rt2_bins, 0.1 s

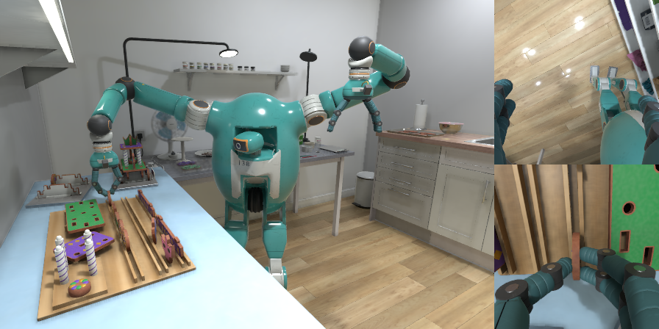R 284 -526 65, 0 0 -100, 55 -84 0, 4, tips 0 -11 145, 12 10 146, -12 9 147. L 316 314 299, 0 0 -100, 0 -100 0, 126, tips 0 75 145, 12 -74 147, -12 -74 147. Base. Camera 1250 3 414, -97 -3 -25, -3 100 0

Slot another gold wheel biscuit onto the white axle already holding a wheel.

0 128 128 128 128 128 128 255 128 128 128 128 128 128 128 127 127 128 128 128 128 128 128 0 128 128 128 128 128 128 128 128 128 128 128 128
